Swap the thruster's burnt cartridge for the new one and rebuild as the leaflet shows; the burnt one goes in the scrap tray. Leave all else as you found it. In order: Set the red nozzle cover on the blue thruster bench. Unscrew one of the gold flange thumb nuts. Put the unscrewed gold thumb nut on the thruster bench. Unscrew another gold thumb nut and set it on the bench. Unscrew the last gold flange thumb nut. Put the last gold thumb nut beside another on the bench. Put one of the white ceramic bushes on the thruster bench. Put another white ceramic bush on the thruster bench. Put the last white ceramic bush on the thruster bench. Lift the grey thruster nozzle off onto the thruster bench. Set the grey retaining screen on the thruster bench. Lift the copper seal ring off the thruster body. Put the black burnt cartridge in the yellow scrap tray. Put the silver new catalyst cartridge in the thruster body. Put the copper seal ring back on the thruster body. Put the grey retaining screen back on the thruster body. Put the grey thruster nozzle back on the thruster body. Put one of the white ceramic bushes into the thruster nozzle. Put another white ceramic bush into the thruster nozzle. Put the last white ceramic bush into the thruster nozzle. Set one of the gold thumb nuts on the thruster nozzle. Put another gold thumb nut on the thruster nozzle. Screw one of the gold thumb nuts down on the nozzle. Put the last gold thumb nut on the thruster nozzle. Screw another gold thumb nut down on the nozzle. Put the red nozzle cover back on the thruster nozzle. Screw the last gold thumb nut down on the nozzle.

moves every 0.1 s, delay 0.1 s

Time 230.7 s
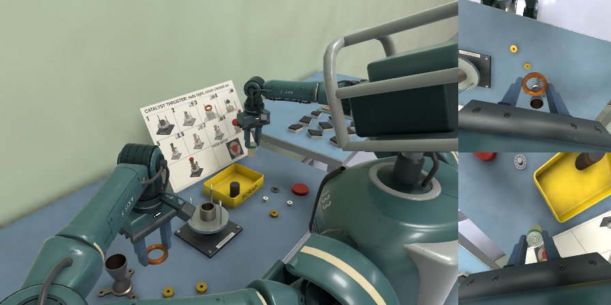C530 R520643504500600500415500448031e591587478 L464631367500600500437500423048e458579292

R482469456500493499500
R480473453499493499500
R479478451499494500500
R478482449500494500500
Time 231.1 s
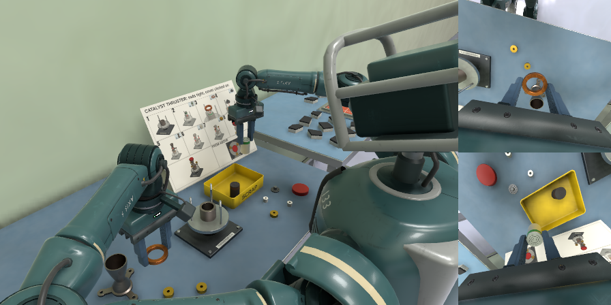C530 R512632485501600500420501440031e586581476 L464631367500600500437500423048e458579292

R479485448500493500500
R478487448500493500500e478488490
R478489448500493500500e475487488
R478491447499493500500e473489487
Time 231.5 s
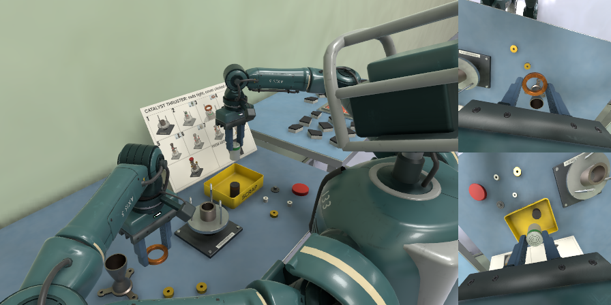C530 R503626463501600501426501432031e577576472 L464631367500600500437500423048e458579292

R477494447499493500500
R477496447500494500500
R477498447500494500500
R478499448500494500500
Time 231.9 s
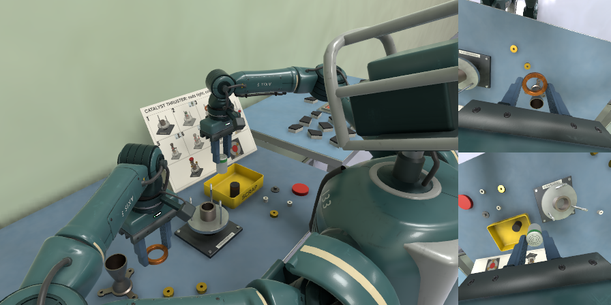C530 R493624441501600500433501426031e564573465 L464631367500600500437500423048e458579292

R480504452499495500500
R483509459499497501500e476499481
R490518476
R496525492
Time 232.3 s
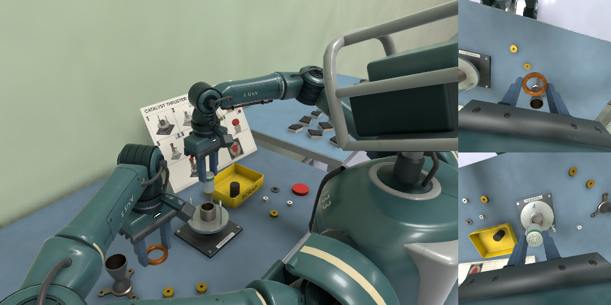C530 R487627424501600500437501423031e555573458 L464631367500600500437500423048e458579292

R500526501500500500500
R500521501
R500511500
hold
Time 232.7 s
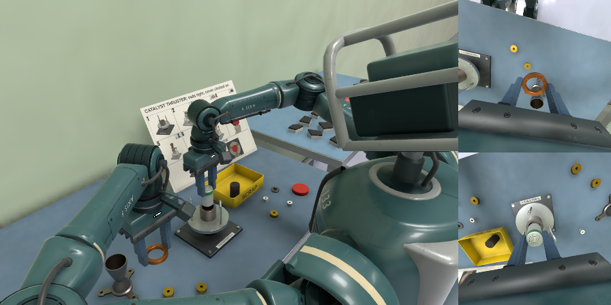C530 R487637424501600500437501423031e553577458 L464631367500600500437500423048e458579292

hold
hold
R500501500
R501502500
R501503500
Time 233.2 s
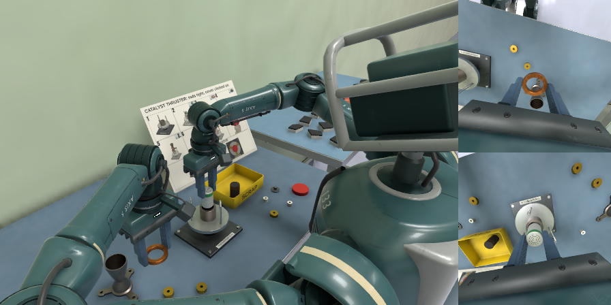C530 R487638424501600500437500422031e553578459 L464631367500600500437500423048e458579292

R501504501
R500505501
R500505500
R500506501
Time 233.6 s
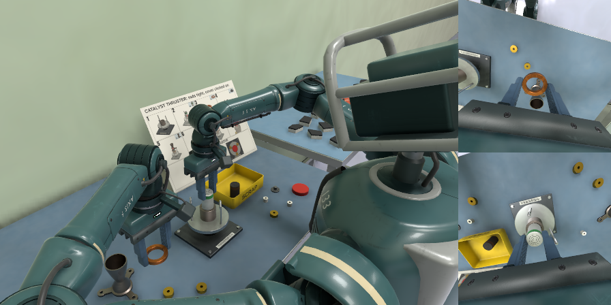C530 R487639424501600500437500422031e553579459 L464631367500600500437500423048e458579292

R500506501
R500505501
R500505500
R501505500
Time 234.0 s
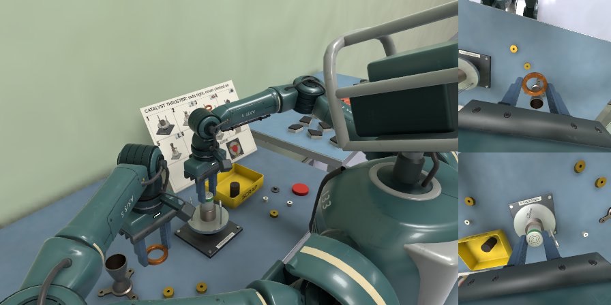C530 R487642424501600499437500422031e553580459 L464631367500600500437500423048e458579292

R501505500
R500505501
R500505501
R500505501
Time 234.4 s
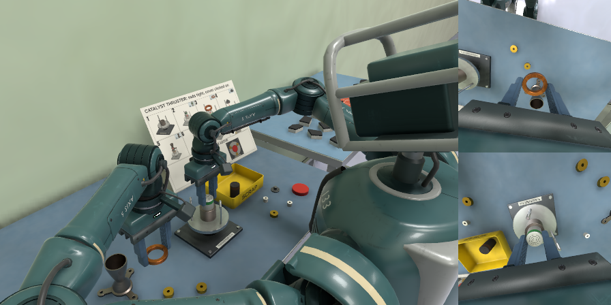C530 R487644424501600499437500422031e553581459 L464631367500600500437500423048e458579292

R500505501
R500506501
R500506501
R500505501
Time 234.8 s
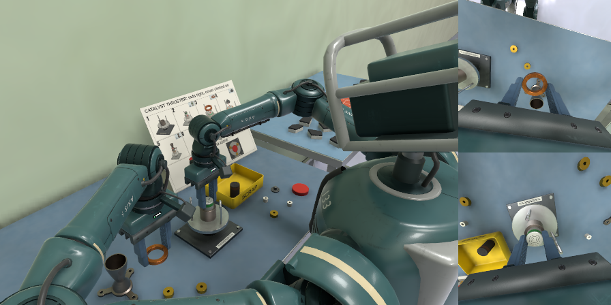C530 R487646424501600499437500422031e552582460 L464631367500600500437500423048e458579292

R500505501
R500504501
hold
R500502501
hold
hold
R500500500500500500500
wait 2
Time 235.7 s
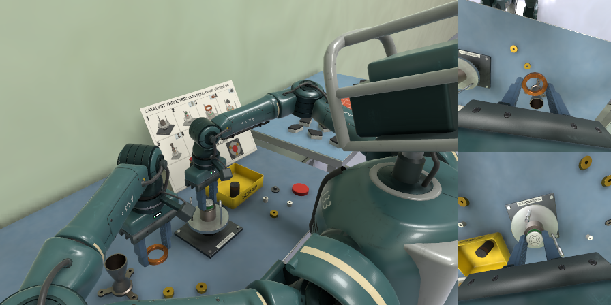C530 R487647424501600499437500422031e552583460 L464631367500600500437500423048e458579292

hold
R500500500500500500514
hold
hold
R500500500
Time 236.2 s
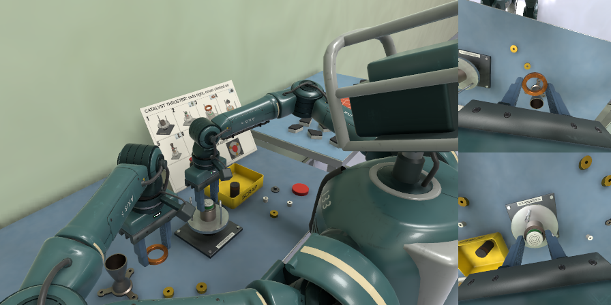C530 R487647424501600499437500422045e552583460 L464631367500600500437500423048e458579292

R500497500
R501489500501500500500
R501480500 L502500504
R501473500 L506499513
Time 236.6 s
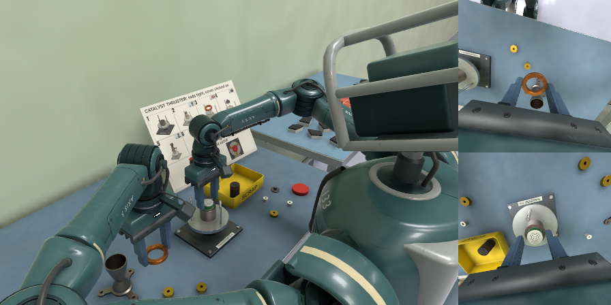C530 R487643424501600500437501422045e553581459 L464631367500600500437500423048e458579292

R505473505 L510499526
R518480517 L515499540
R530488529 L519500549e498487552
R538496536 L521500552e501489555
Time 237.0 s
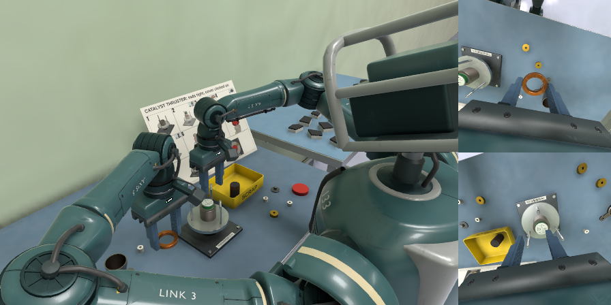C530 R494634430500600500437500422045e561577464 L470631382500600500437500423048e456575309

R541501538500500499479 L521500552e505491554
R541505539 L520500552e508494554
R542508539 L520501553e512496554
R542511539500500500500 L520502553
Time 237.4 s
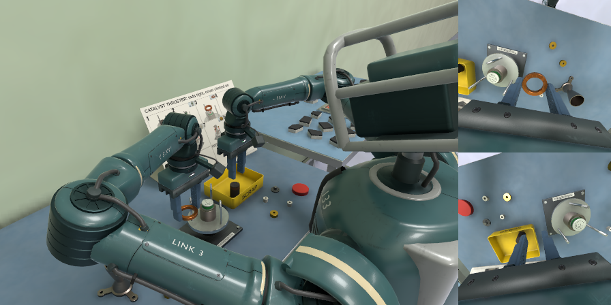C530 R509635445501600500437501422025e575578472 L477631402500600500437500423048e458572326

R540514538 L520504549
R539518537e547513509 L517507544
R538523536e545514506 L513512535
R536528534e540516503 L507518519
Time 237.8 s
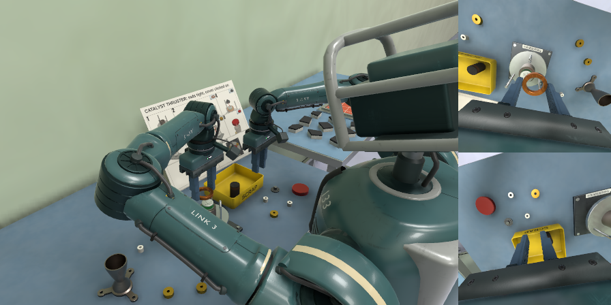C530 R526642461501600500437500422024e596584478 L485634422500600500437500423048e465573347

R532535530e534517501 L501519505
R526542525 L499517499
R520544519 L499511499
R512539512 L500506500
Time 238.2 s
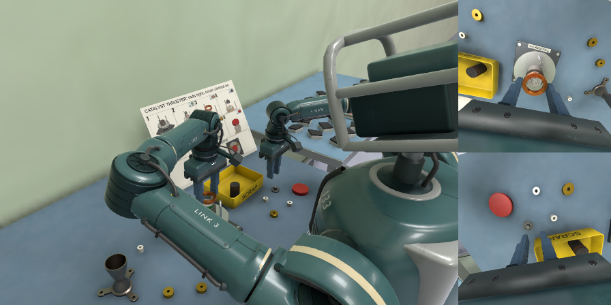C530 R538657472501600500437500422024e611591479 L486641424500600500437500423048e466577352

R505528505
R501513501
hold
R499500500
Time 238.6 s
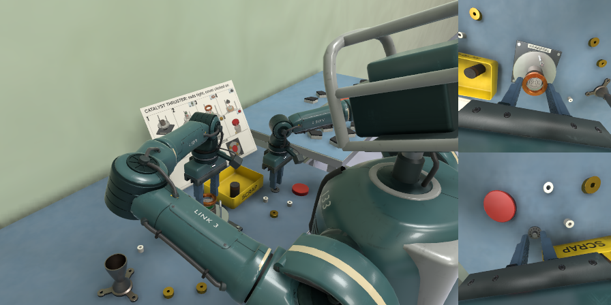C530 R540667474501600500437501422024e613596479 L486642424500600500437500423048e466578353

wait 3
L500500500
R500501500 L500501500
R500503500 L499503500
R500504500 L499505500
R500503500 L500505500
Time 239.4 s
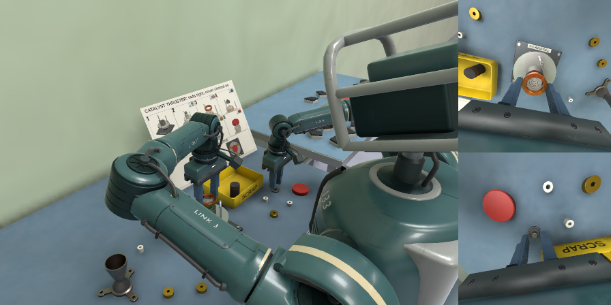C530 R540668474501600500437501422024e613596479 L486643424500600500437500423048e466578353

R500503500 L500505500
R500504500 L500506500
R500504500 L500509500
R500499501 L500500500
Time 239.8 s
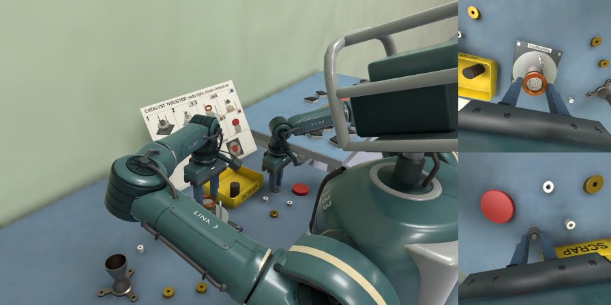C530 R540669474501600500437501422024e613596479 L486643425500600501437501423048e465579352

hold
hold
R500499499
hold
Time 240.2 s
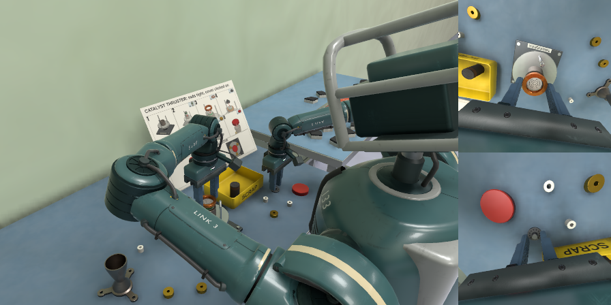C530 R540669475501600500437501422024e613596479 L486644425500600500437500423048e466579353

hold
L500501501
L499502501
L499502500
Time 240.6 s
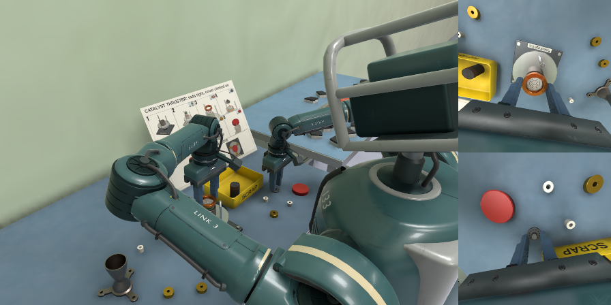C530 R540669474501600500437501422024e613596479 L486644425500600500437500423048e466579353

L499500498
L500500498
L501500499
L502500500
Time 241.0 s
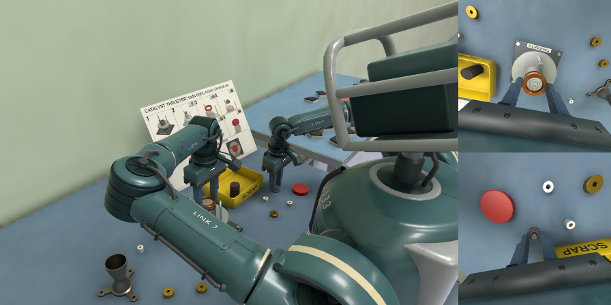C530 R540669474501600500437501422024e613596479 L486644424500600500437500423048e465579352

L502499501
hold
L501500502
L500500502
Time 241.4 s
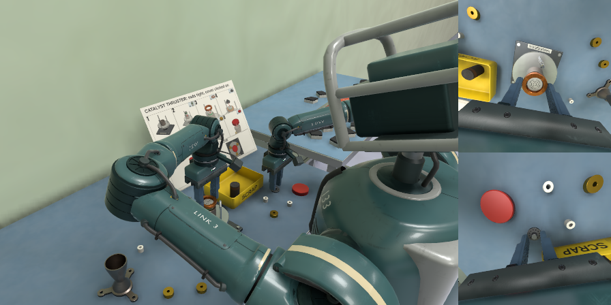C530 R540669474501600500437501422024e613596479 L486644425500600500437500423048e466579353

L499500501
L498500500
hold
hold
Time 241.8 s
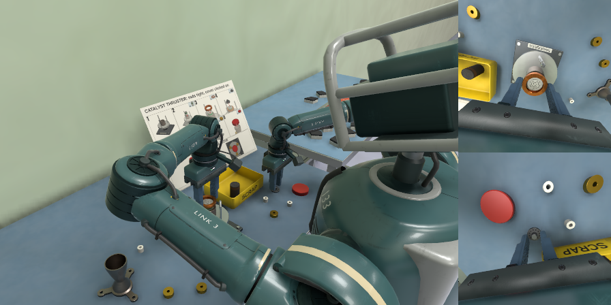C530 R540669474501600500437501422024e613596479 L486644425500600500437500423048e466579353

L501500499
hold
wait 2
L500501500
R499502500 L500502500
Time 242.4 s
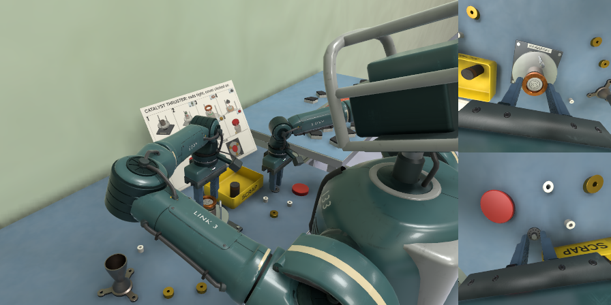C530 R540669474501600500437501422024e613596479 L486644425500600500437500423048e465579353

R499503500 L500504500
R500504501 L500505500
R500503501 L501505500
R500503500 L501505500
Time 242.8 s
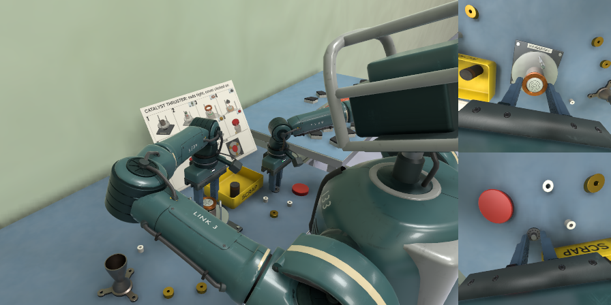C530 R540670474501600500437501422024e612597479 L486646425500600500437500423048e465580353

L500504500
hold
hold
R500501500500500500483 L500501500500500500515
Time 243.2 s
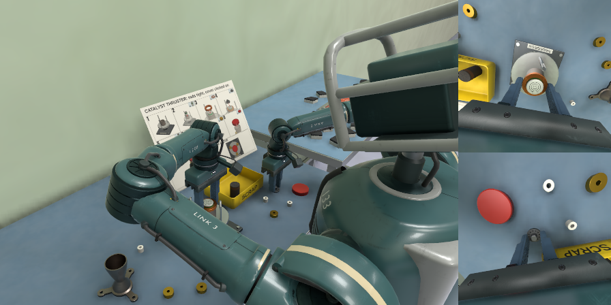C530 R540671474501600500437501422024e612597479 L486647425500600500437500423048e465580353

L500501500500500500514
hold
hold
hold
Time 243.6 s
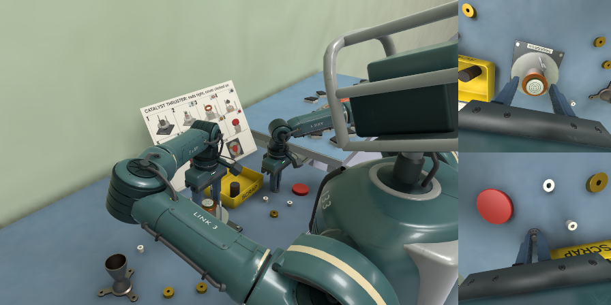C530 R540671474501600500437501422011e612597479 L486647425500600500437500423062e465581353

hold
R500494500 L500495500
R499484499 L500485500
R496470496 L500475500
R491459491 L500470500
R485455485 L493473493
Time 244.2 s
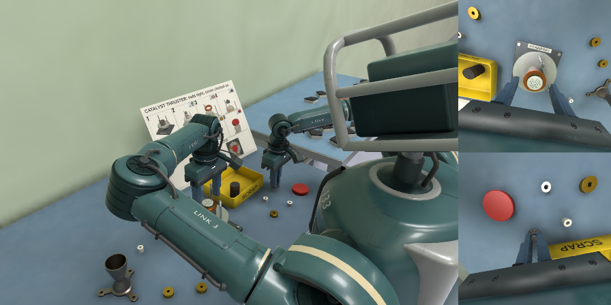C530 R539664474501600500437501422011e613595479 L486642425500600500437500423062e466578353

R479458479 L480483482
R473463475e471480499 L469492471e485495467
R469467471e465479498 L463499465500502500500e483499460
R467473469e461482496 L462502463500504500504e484502459
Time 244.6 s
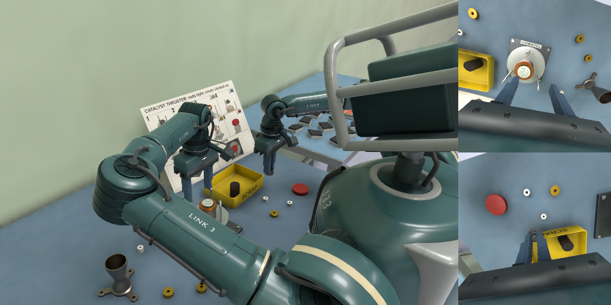C530 R531647466501600500437501422011e604588479 L479634418500600500437500423062e463575344

R465478467e458484493 L461503463500506500500
R464482466e458486491 L461504464500507500500
R463485465e456488488 L461506463499507500497
R462488465e456490485 L462508463499506500500
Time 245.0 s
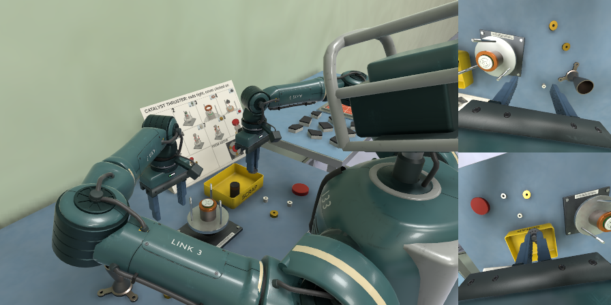C530 R514636450501600500437501422011e583580475 L461635400500600501430501429066e456577323

R461491464e455490481 L462510463500506500500
R461494464 L462513465500507500500
R461496464 L463517466500507500500
R464501467 L470520472499506500500
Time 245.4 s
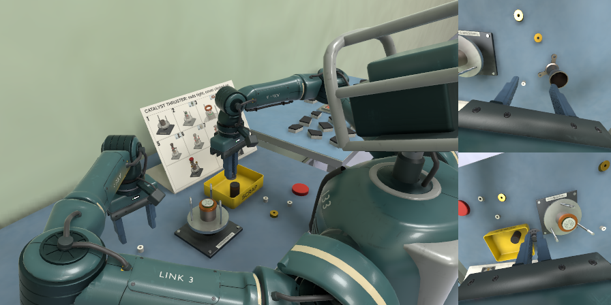C530 R498633435501600500437501422011e563577466 L445640385500600501423501436063e454583308

R468506470 L480520481499505500500
R477512479 L490516490500504500500
R489518490
R497519498
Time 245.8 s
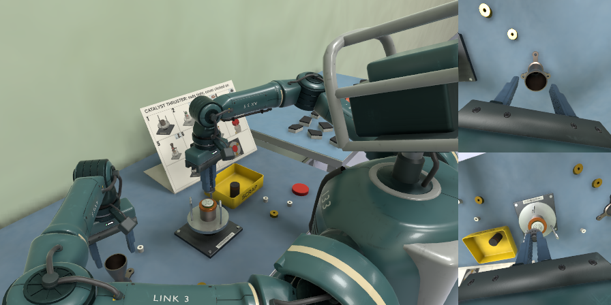C530 R487635424501600500437501422011e553578459 L437647378501600501419501441063e453586304

R501516501 L500499501
R501510501
R500504500
hold
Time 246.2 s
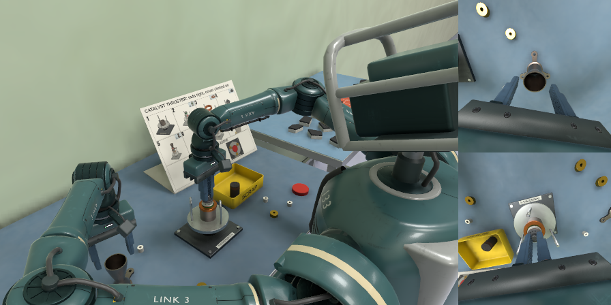C530 R486642424501600500437501422011e552581459 L437647378500600501419501442063e453586304

R500500500
hold
R500501500 L500502500
R500502500 L500504500
R500504501 L500505500
R500505501 L500506500
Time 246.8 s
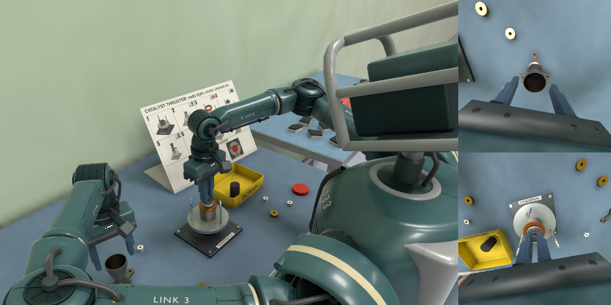C530 R486643424501600500437501422011e552582459 L437648378500600501419501442063e453587304

R501504500 L500506500
L500505500
R500501500 L500505500
L500506500
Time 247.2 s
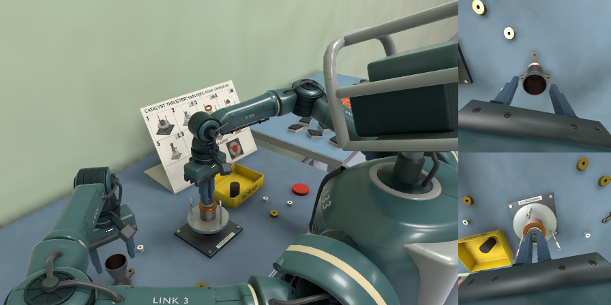C530 R487643424501600500437501422011e552582460 L437651378500600501419501442063e453588304

L500506500
L500506500
L500506500
L500506500
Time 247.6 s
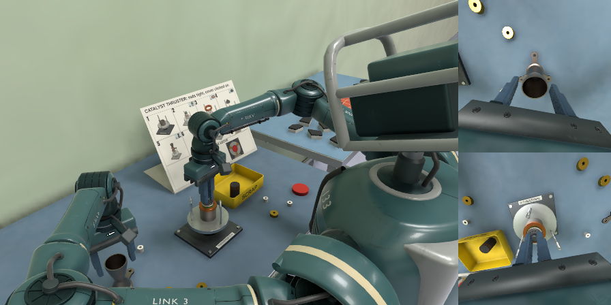C530 R486643424501600500437501422011e552582460 L437653378500600501419501442063e453589305

L500504500
L500502500
hold
hold
hold
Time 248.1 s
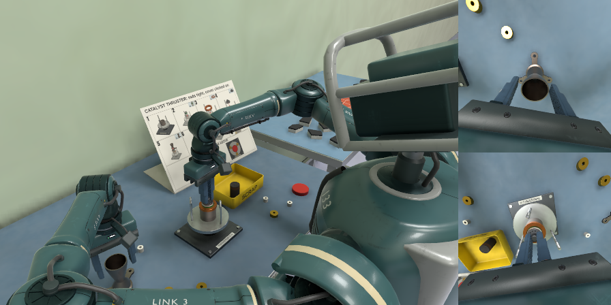C530 R486643424501600500437501422011e552582460 L437654378500600501419501442063e453589305

hold
hold
L499500501
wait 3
R500501500500500500514 L500500500500500500475
hold
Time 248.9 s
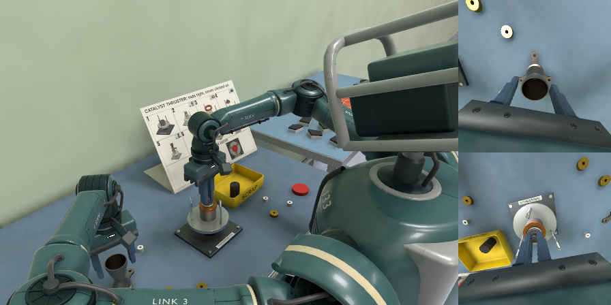C530 R486644424501600500437501422014e552582460 L437654378500600501419501442062e453589305

hold
hold
hold
hold
R500492500 L500494500
